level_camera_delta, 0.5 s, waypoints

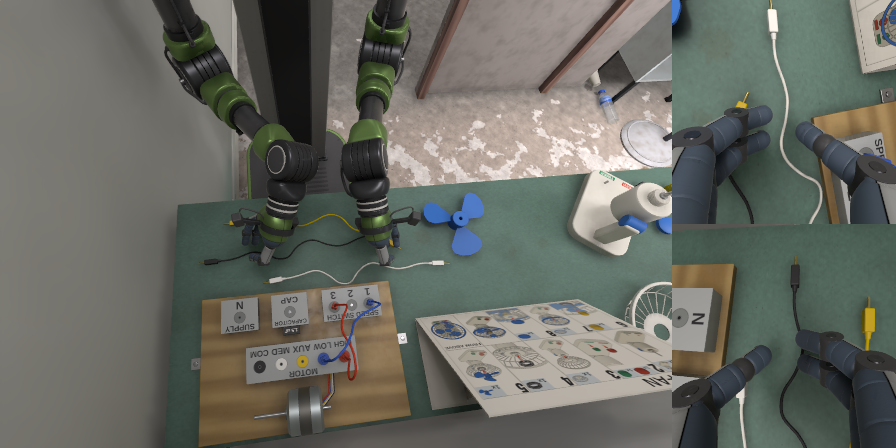R -142 693 187, -50 84 -21, -26 8 96, 20, tips 0 -19 145, 12 18 147, -12 18 147. L 168 691 188, 41 88 -23, -15 -18 -97, 19, tips 0 18 145, 12 -18 147, -12 -18 146. Base. Camera 776, 6 94 34, 100 -6 0

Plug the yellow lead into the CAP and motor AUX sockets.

R448529570530458548501t500500500i500501500m500500499 L510518521524547453501i500500499m500500500 B500500500
